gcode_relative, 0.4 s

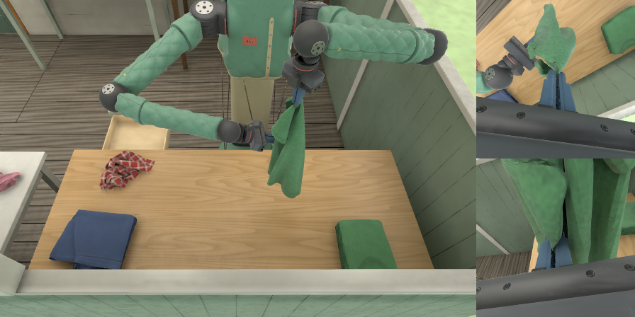R 659 56 1205, -8 94 -34, 100 8 -1, 3. L 708 74 1462, 0 0 -100, 75 66 0, 2. Base. Camera 1387 -121 2116, -57 1 -82, 2 100 1

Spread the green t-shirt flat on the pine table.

T1 G91 G1 X-13.8 Y-12.2 Z10.9 A-2.6 B-0.8 C-1.5 S3.4
T2 G91 G1 X0.8 Y0.6 Z-1.1 A0.0 B0.1 C10.8 S3.6
